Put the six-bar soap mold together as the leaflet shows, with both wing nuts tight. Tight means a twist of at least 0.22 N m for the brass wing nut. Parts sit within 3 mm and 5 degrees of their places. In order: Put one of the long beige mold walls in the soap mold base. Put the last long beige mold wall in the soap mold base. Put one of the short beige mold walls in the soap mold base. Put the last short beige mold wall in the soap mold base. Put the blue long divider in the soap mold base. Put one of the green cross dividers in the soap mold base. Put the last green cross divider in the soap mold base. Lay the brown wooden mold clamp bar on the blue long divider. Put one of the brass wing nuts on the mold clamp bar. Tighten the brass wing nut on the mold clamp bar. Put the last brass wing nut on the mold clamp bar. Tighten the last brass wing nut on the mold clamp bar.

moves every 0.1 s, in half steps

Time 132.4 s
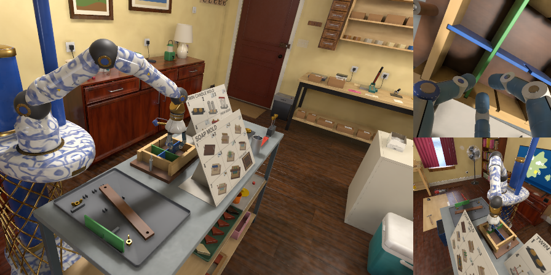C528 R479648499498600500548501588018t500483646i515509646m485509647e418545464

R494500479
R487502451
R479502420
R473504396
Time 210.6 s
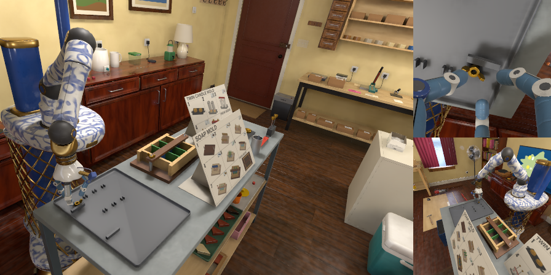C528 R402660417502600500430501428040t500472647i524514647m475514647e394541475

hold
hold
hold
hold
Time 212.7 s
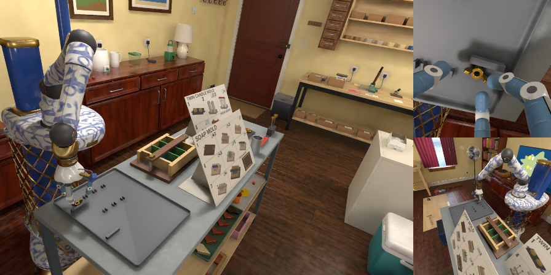C528 R402662417502600500430501428038t500450647i514508647m487508647e395542475

R500510500501500502500
R500510500
R500512500
R498512501
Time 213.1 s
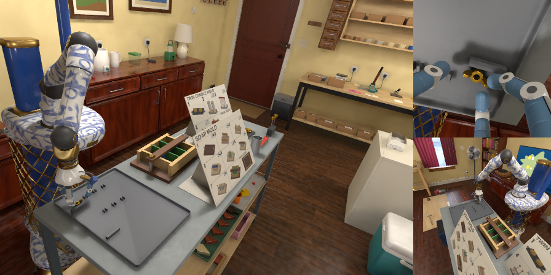C528 R402665417501600500430501428038t500450647i514508647m487508647e396544474

R500508500
R500504500
hold
hold
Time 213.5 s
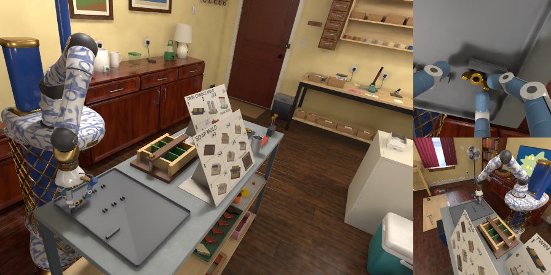C528 R402666417501600500430501428038t500450647i514508647m487508647e396544473

R499500503500514500500
R499500503500532500500
R499502503500548500500
R497502503500558500500
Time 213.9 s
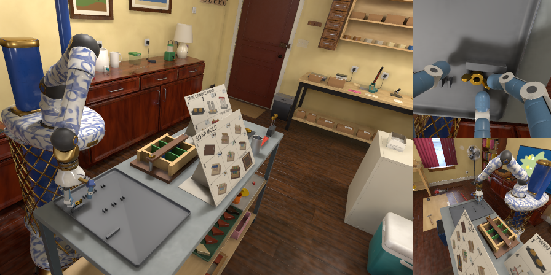C528 R401667418501600500416501445038t500450647i514508647m487508647e398545474

R498502505500562500500
R498502505500562500500
R500502504500552500500
R499500503499536498500
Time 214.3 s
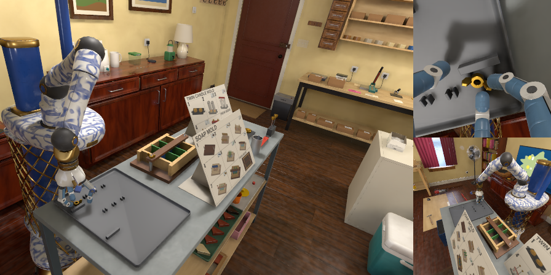C528 R401667419501600500401501483039t500450647i514508647m487508647e401547477

R499500503500518500500
R500500500500506500500
R500500500
hold
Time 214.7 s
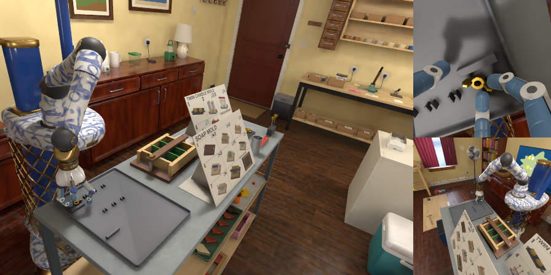C528 R401667419501600500400501496039t500450647i514508647m487508647e402547477

R500500500500498500500
R500500500500488500500
R497502499500476500500
R497502499501472502500
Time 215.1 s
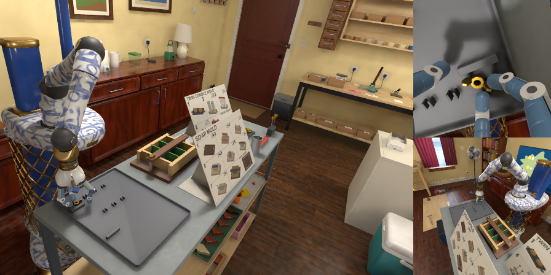C528 R401667419501600500401501487039t500450647i514508647m487508647e401547476

R497502499501472502500
R497502499500474500500
R498502501500476500500
R498502501500484500500
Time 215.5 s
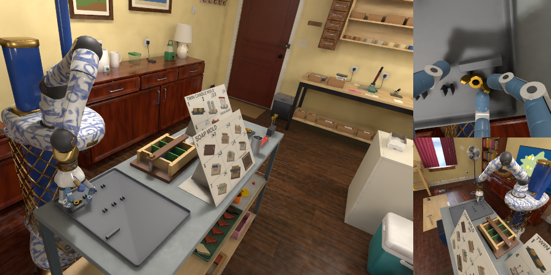C528 R400668419501600500406501467039t500450647i514508647m487508647e399546475

hold
hold
hold
Ri490494497m509494497
hold
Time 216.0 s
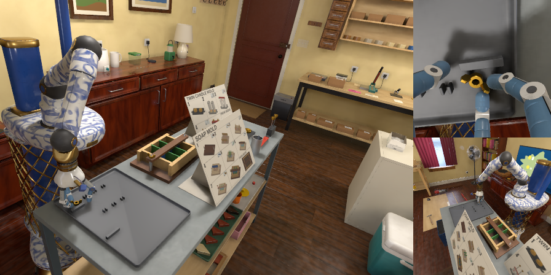C528 R400668419501600500406501465038t500450647i513508647m487508647e399546475

hold
Ri493497497m508496497
Ri489496496m512496496
Ri486496494m515496494
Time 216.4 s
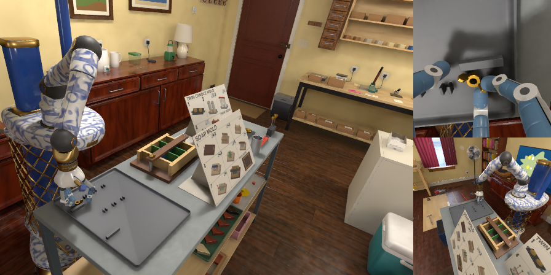C528 R400668419501600500406501465029t500450647i508502646m492503646e399546475

Ri484498493m517497492
Ri481499490m519497489
Ri479500488m519499489
hold
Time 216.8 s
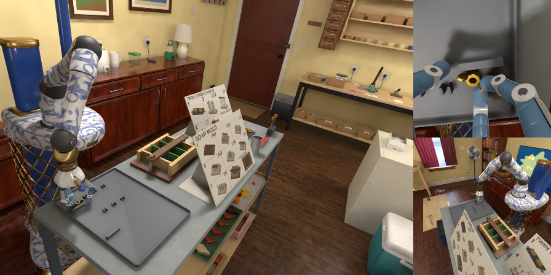C528 R400668419501600500406501465027t500450647i507502646m493502646e399546475

hold
R500478500
R503456507500498500500
R513446538502486499500
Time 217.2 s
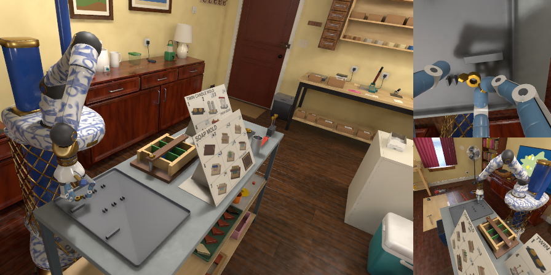C528 R401662421501600500407501463028t500450647i507503646m493502646e398543477

R529448572502474499500
R539462597501466502500
R546476609501462502500
R552480613500460500500
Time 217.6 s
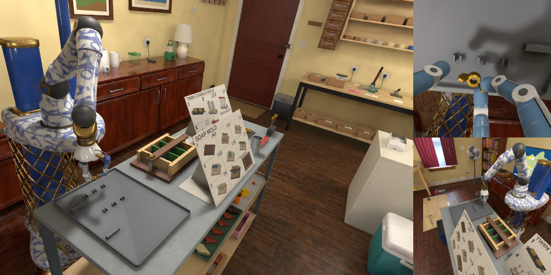C528 R408655439501600500418501443028t500449647i507503646m493502646e394533493

R554480614500458500500
R558482612503458501500
R561482609503460501500e489486563
R566482605502460499500e490490560
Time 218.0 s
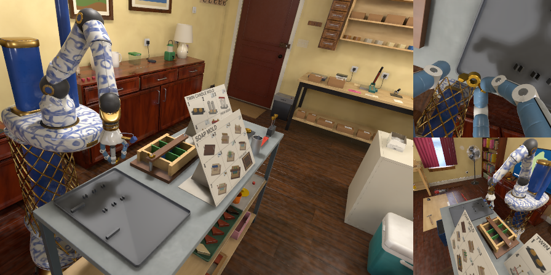C528 R423650467500600500443500418028t500450647i507503646m493502646e390527508

R568480604502458499500
R571480601502458499500
R574480598502460499500
R577482596502460499500
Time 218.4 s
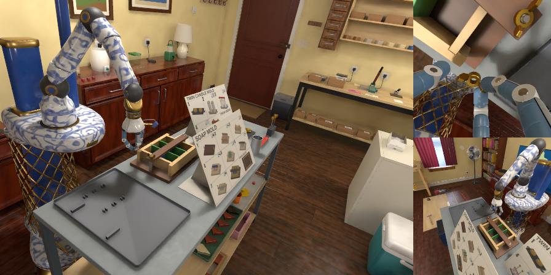C528 R439646489500600501471501404028t500449647i507503646m493502646e389526519

R581482595500460500500
R584480591500460500500
R585480589502460499500
R588482585502460499500
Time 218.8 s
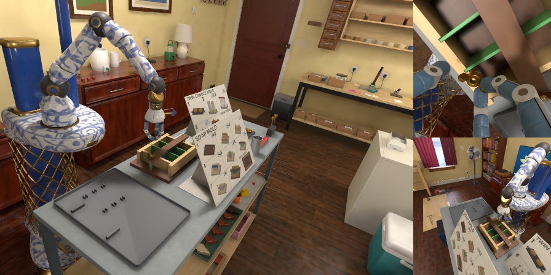C528 R457641509499600500502500400028t500449647i507503646m493502646e393530526

R591482582501458497500
R595482581501458497500
R595482576501460497500
R597482571501462497500
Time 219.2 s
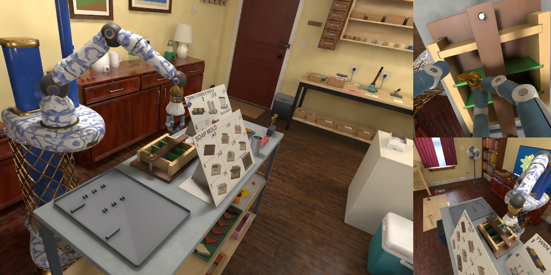C528 R478637527500600500533500406028t500449647i507503646m492502646e403540531

R591484565502464499500
R565500545502474499500
R539514523501484497500
R519512510
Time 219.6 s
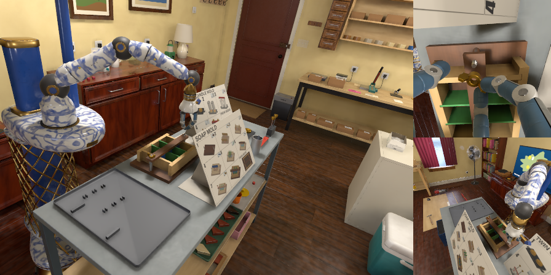C528 R490638535500600500549500413028t500449647i507503646m492502646e412552533

hold
hold
hold
R499500498
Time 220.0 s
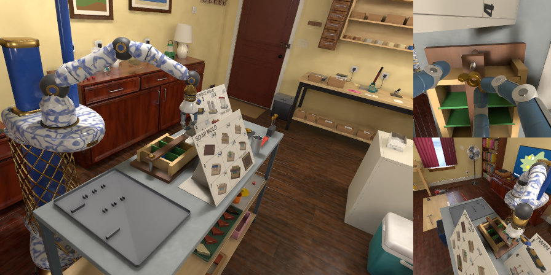C528 R491638535500600501549500413028t500449647i507503646m492502646e412552533

R498504501501500502500
R499508503500500504500
R499510503500500504500
R497510503500500504500
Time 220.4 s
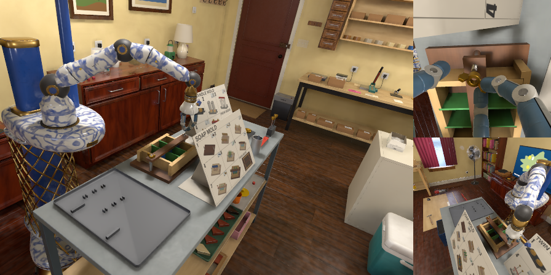C528 R490640536497600501549502413028t500449647i507503646m492502646e414554533

R496510501500500504500
R500512500
R500512500
R500510500
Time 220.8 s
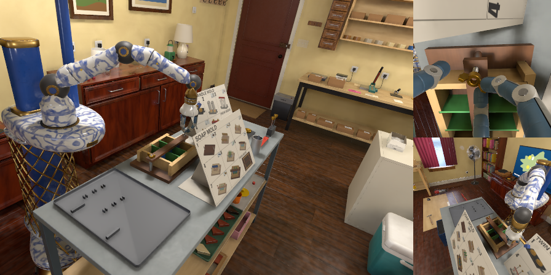C528 R490642536496600500549502413028t500449647i507503646m492502646e415556533

R500510500
R500510500
R500510500
R498510501
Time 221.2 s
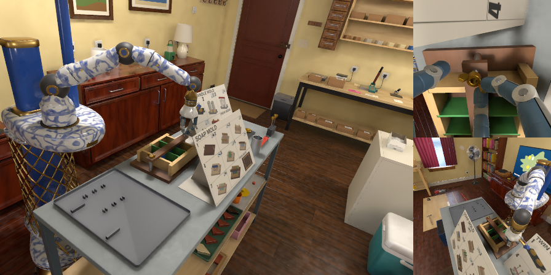C528 R490645536496600500549502413028t500449647i507503646m492502646e415557534

R499510498
R500510500
R500510500
R500506500
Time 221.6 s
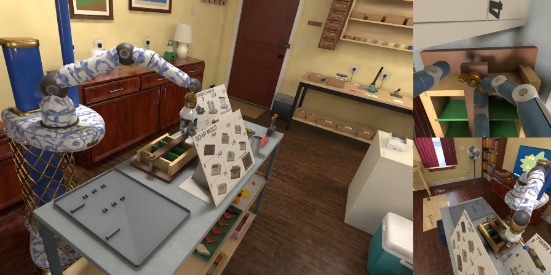C528 R490647536496600500549502413028t500449647i506503645m492502646e416558534

R500498500
Ri495499497m506500496
Ri493499496m509500494
Ri490499494m512500493
Ri487498493m516499491
Ri485498491m519498489
R500498500500504500500i482497490m520499489
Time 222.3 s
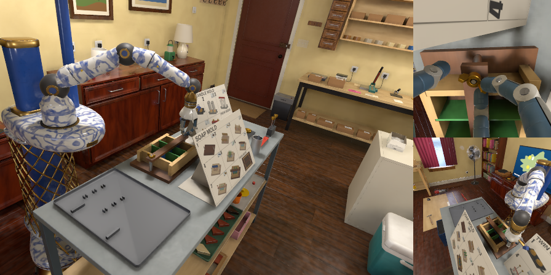C528 R490647536496600500549502413028t500449647i507503645m492503645e416558534

R497498499500520500500
R495498498500538500500
R492498497500556500500i496500499m505498499
R490498497500572500500i492499498m507497498
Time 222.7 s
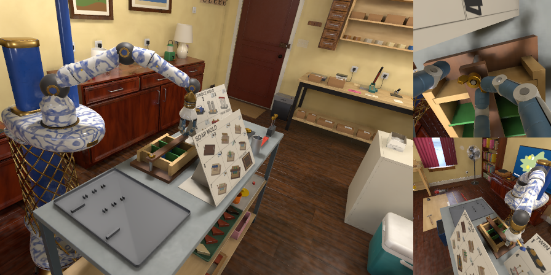C528 R489647536496600502524502403028t500449647i508502645m493504645e415557535

R489500500500580500500i489499496m510495497
R487500501500580500500i484499493m513495494
R488500503500580500500i481499490m515494491
R489502504500580500500i478500488m516495490
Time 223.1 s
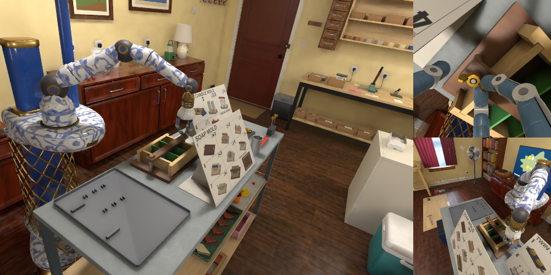C528 R487647536498600504463502407028t500450647i508502646m493502647e413555538

R490502506500578500500
R492500507500578500500
R493500509500580500500
R493500509500576500500
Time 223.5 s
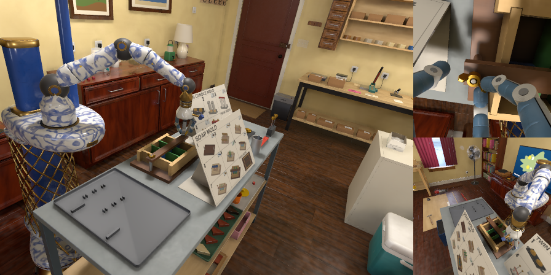C528 R486647537500600504421502438028t500449647i507503646m493502646e410554542

R495500509500560500500
R497500508500542500500
R500500504500522500500
R499500503
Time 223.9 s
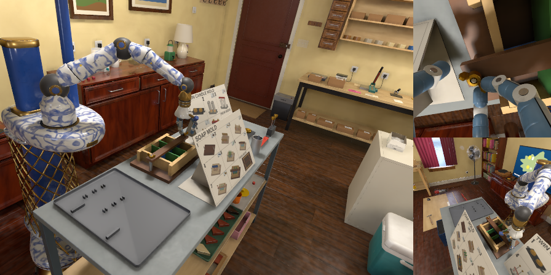C528 R485647538501600504403502475028t500449647i507503646m493502646e409554545

hold
hold
Ri508505500m492505500
hold
